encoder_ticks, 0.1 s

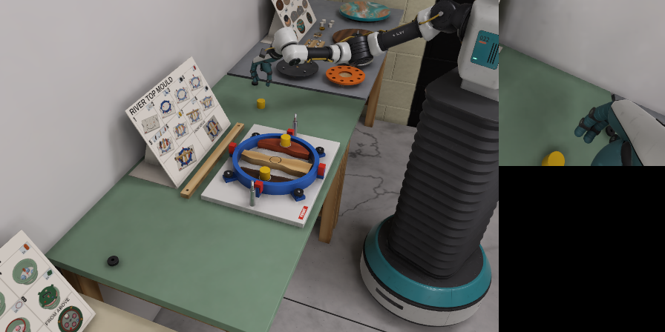R joints 23 53 75 14 -91 70, 410 -684 131, 0 1 -100, 6 -100 -1, 47, tips 15 16 124, 24 78 126, 6 78 126, -10 40 66, -21 39 60. Torso joints 371. Base. Camera 1535 493 970, -53 -59 -61, -74 67 -1
2315,2647,2901,2204,1010,2845,47,15,16,124,24,78,126,6,78,126,-10,40,66,-21,39,60,371,0,0,2048

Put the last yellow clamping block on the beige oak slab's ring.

2282,2636,2849,2196,1080,2866,47,15,16,124,24,78,126,6,78,126,-10,40,65,-21,39,60,371,0,0,2048
